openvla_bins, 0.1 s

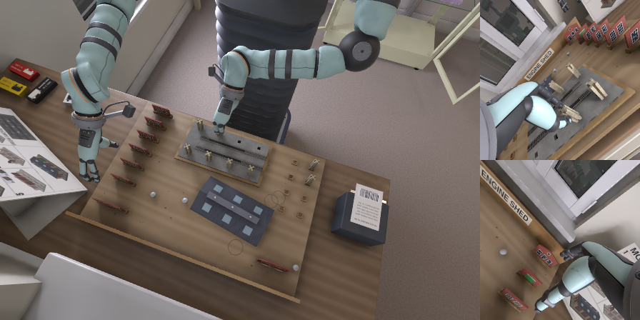R -340 4 647, -4 40 92, -33 86 -39, 81, tips 13 -10 103, 18 89 104, 3 90 105. L -58 -95 786, -7 42 90, 31 -85 42, 5, tips 13 -27 104, 13 -51 105, 6 -38 53. Base. Camera 758, 4 -40 -92

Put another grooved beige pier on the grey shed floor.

128 128 128 128 128 128 255 128 128 128 128 128 128 128 128 128 128 128 128 128 128 128 21 128 129 128 128 127 128 128 128 128 128 128 128
